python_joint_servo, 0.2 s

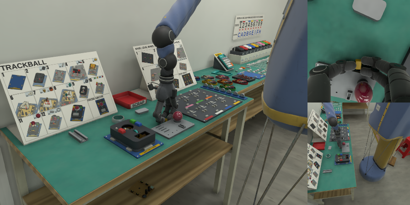R joints 95 36 -127 124 -59 -15 -92, 549 -179 -5, 0 1 -100, -11 -99 -1, 10, tips 0 -18 158, 15 15 160, -15 15 160. Torso joints 741. Camera 165 733 483, 40 -83 -38, -90 -44 3
arm.servo_j([1.651, 0.635, -2.213, 2.167, -1.025, -0.270, -1.598])
arm.gripper.move(0.010)
arm.move_thumb(0.000, -0.018, 0.158)
arm.move_index(0.015, 0.015, 0.160)
arm.move_middle(-0.015, 0.015, 0.160)
torso.move(0.741)

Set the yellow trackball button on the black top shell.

arm.servo_j([1.653, 0.636, -2.213, 2.168, -1.026, -0.269, -1.597])
arm.gripper.move(0.000)
arm.move_thumb(0.000, -0.014, 0.157)
arm.move_index(0.015, 0.012, 0.159)
arm.move_middle(-0.015, 0.012, 0.159)
